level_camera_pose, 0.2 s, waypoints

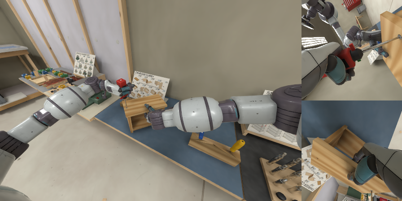R -31 480 552, -40 -1 91, 1 100 2, 11, tips 21 41 152, 30 73 154, 5 73 154. L -107 318 564, 89 4 45, -46 13 88, 0, tips 12 -56 140, 27 -38 131, 8 -43 97. Base. Head 18 37. Camera 1448, 0 60 80, 100 0 0
R492620388460499591501600502011t500500500i500500500m500500500 L473579391589504545454513588000t500500500i500500500m500500500 B500500500 E500500

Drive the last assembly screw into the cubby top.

R493620389460499592501600502000t509535486i499472487m501486493 L474580392589505545455515588000t505481492i499503497m501505496
